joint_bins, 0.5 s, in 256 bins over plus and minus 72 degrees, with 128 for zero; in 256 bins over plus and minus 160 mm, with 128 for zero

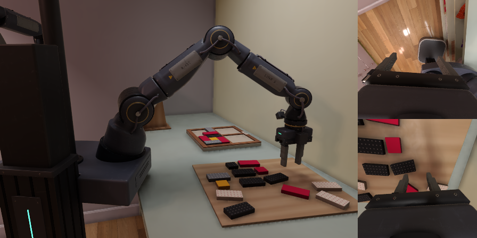R joints 65 35 -28 72 17 57 -118, 129 -725 78, 0 0 -100, 41 -91 0, 48. L joints 1 -4 3 106 -20 80 5, 341 286 314, 0 0 -100, 0 -100 0, 110. Torso joints 524. Base. Camera -722 -454 436, 96 13 -25, 14 -99 -1

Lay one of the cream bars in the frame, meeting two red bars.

158 145 136 91 133 146 83 112 128 128 128 128 128 128 128 255 127 128 128 128
